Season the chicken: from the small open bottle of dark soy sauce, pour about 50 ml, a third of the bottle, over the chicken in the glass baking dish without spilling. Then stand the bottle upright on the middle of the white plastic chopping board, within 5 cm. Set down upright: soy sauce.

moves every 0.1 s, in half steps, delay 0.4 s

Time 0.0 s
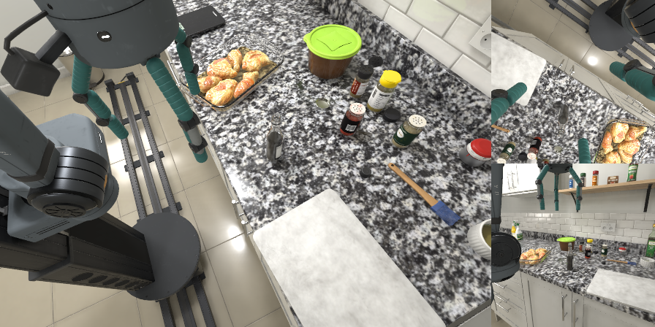C560 R469568305500600500401500484128e418523299

hold
R500504507
R501510516496498498497
R503520532492494496500
R506532554489492491495
R509546569484488487500
R510556578479484483497
R512558580475482481500
R513556574475480481497
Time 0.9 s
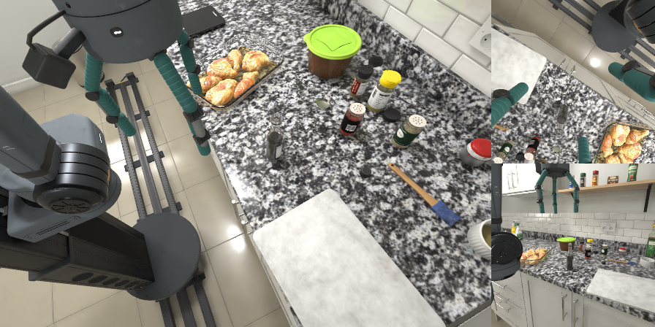C560 R470573312504600494402502480123e415523302

R512554567475480481500
R513554561476480480500
R513552557476480480500
R513550554475480481496
R514550551476480483500
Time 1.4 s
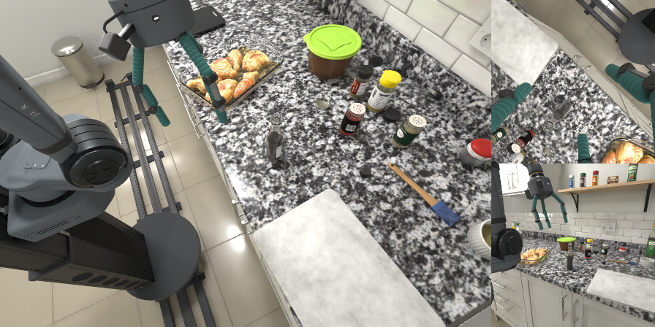C560 R473588332522594473408511463117e414523312

R514550549476480483497
R515548543475480481500
R515548543475480481500
R516548540476480483500
R516548537476480483497
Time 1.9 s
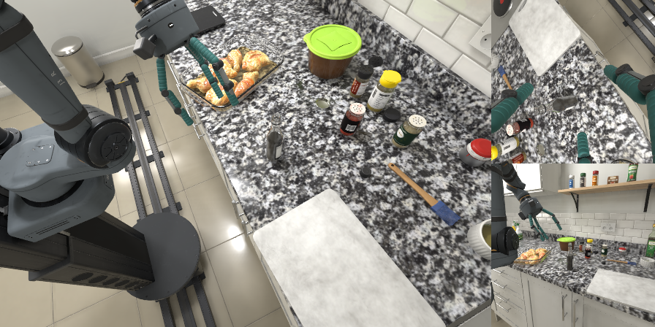C560 R478604347546577456420514442111e420523329

R517548535476480483500
R518548533475480481500
R522550531475480481500
R523552526476480483500
R524552517477482484500
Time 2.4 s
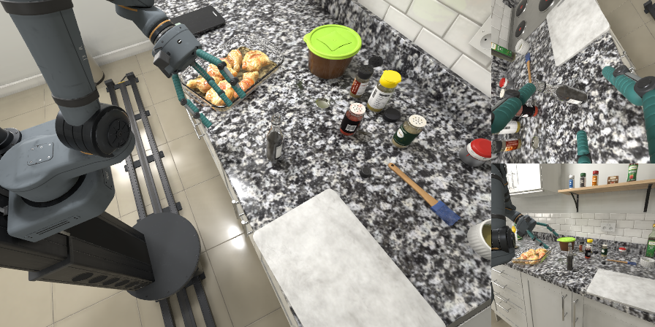C560 R482616356564558449433510427108e423528357

R525548512480484485500
R523540506486488490500
R518528497
R511516495
R505506497501498502500
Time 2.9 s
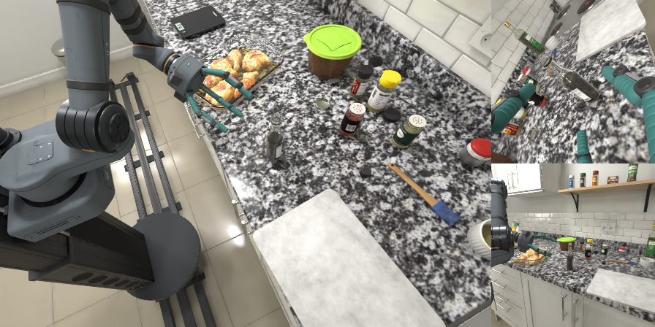C560 R488629362580533450447502415108e425548385

hold
hold
R500500500
R507504495
R517508493
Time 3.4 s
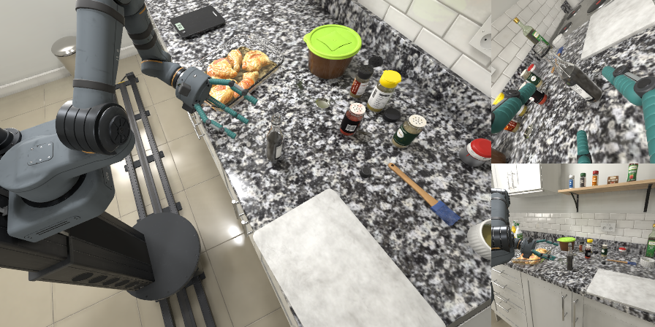C560 R491634362582531452450500414108e427553387

R534518486
R548526478500500500496
R555528474
R557528473500500500490
R553528475
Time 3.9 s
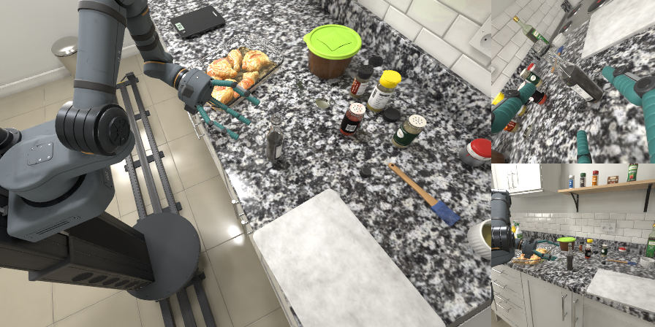C560 R495636360582531452450500414108e431554387

R547526477500498500491
R540524477
R534522479502500499494
R525518483
R516512489
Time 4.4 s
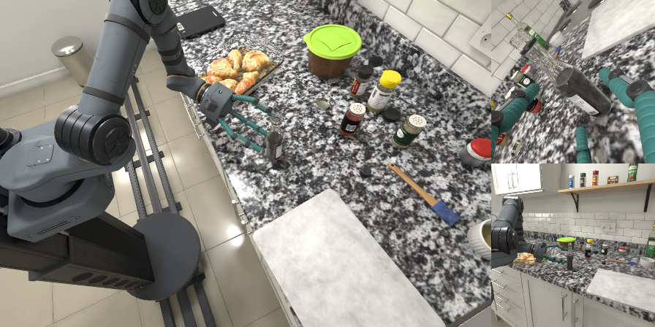C560 R509643353582531452449499414095e444562383

R508506494
hold
hold
R500500500500500500460
R500500500500500500460
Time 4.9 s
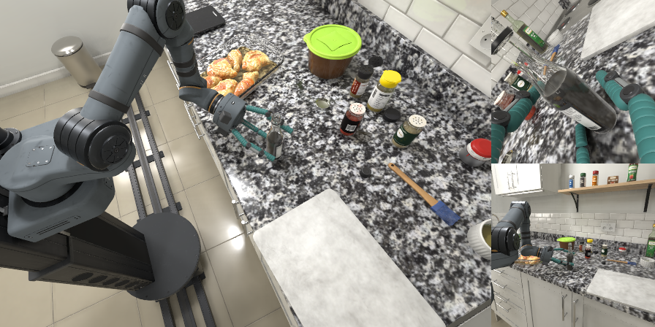C560 R515648349582530452449500414089e451566380

R500500500500500500460
R500500500500500500460
R500500500500500500460
R500500500500500500460
R498500501500500500490
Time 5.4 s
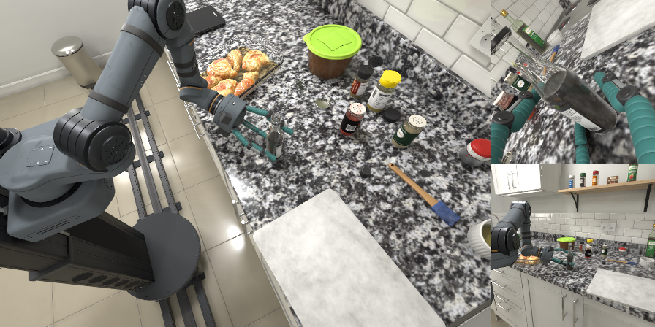C560 R515648349582531452449500414071e451566380

R500500500500500500490
R500498500500500500490
R500490500
R498476501
R493454505
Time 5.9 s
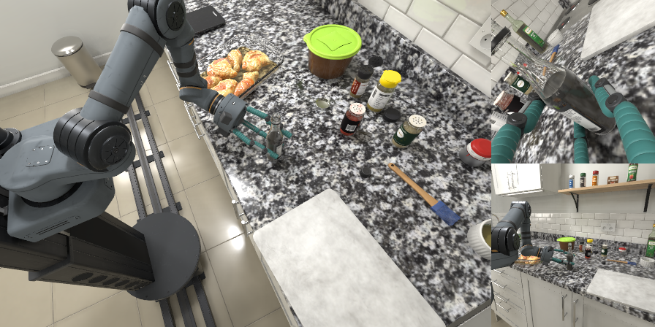C560 R515648349582531452449500414064e451566380

R489436508
R481432515
R478440520
R480458521
R485476513
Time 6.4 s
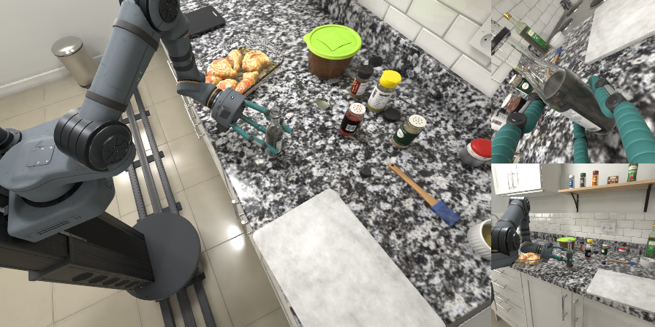C560 R514637350582531452449500414064e447557377

R492490506
R498496501
hold
hold
R493498505498498504500
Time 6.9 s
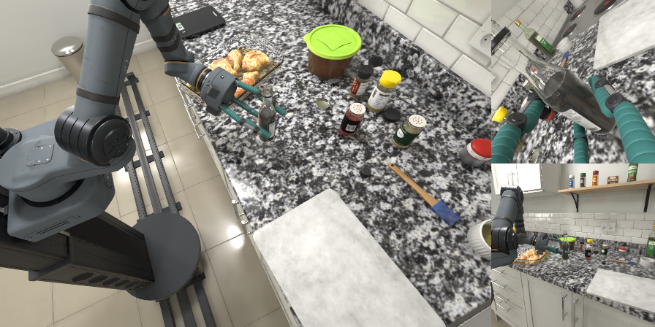C560 R510629354582531452449500414064e441549375

R486496512495498506500
R479492519491498509500
R472488527489494512500
R467490530484490516500
R464490532481486518500
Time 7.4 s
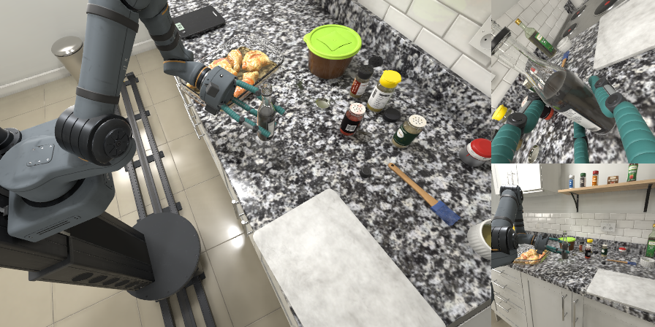C560 R509628355582532452450497413064e440548376

R465492534479484519500
R465494534479482519500
R467496530479482519500
R469496529478480518500
R469498529475480517500
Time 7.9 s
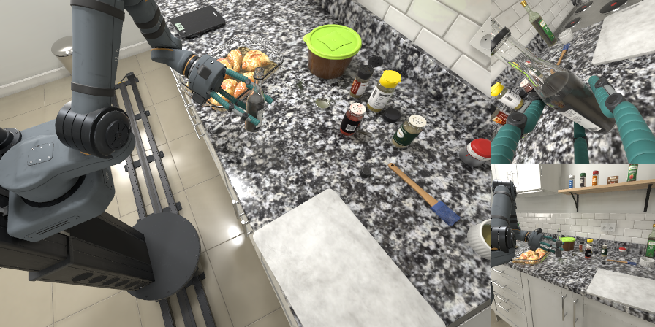C560 R500626364581537455461477411064e432543377

R470500531475480517500
R471500528474482516500
R471500528475480513500
R471500528475480513500
R471500528475482513500
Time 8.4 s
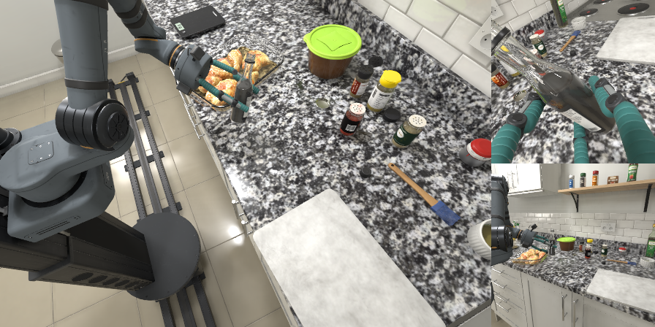C560 R492626372582543462484453413064e425539378

R471502528474482511500
R469504529471482511500
R467504530471484511500
R466504531471486511500
R466506531470486509500
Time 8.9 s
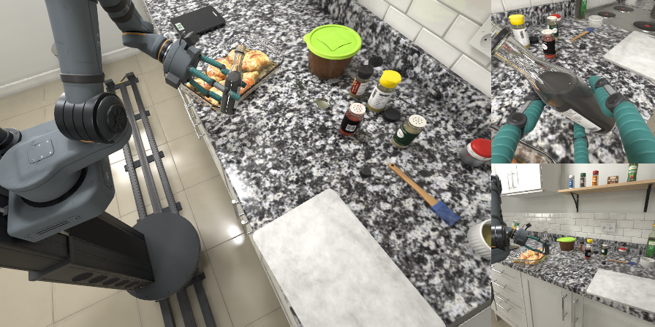C560 R484626380583545466506433426064e418538382

R464508535469488507500
R461510535470492506500
R461510535471496508500
R463510531475498506500
R468510527481498504500
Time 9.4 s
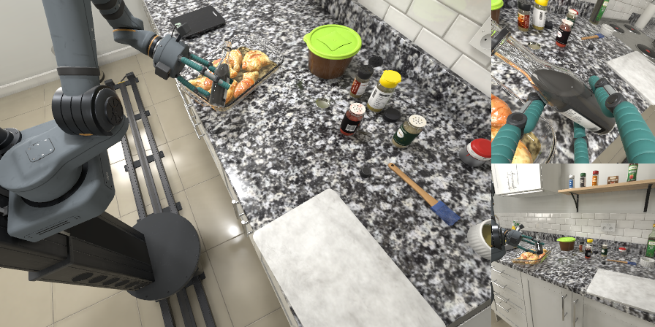C560 R475628388583543465522416451064e411542391

R476510522487498502500
R486506515492500503500
R493502507
hold
hold
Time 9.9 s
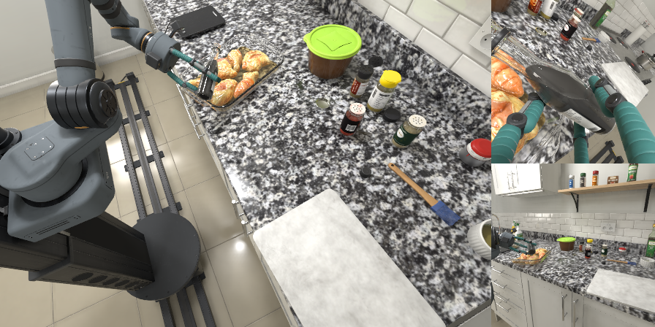C560 R465631397582539458528409470064e404549402

hold
hold
hold
hold
hold
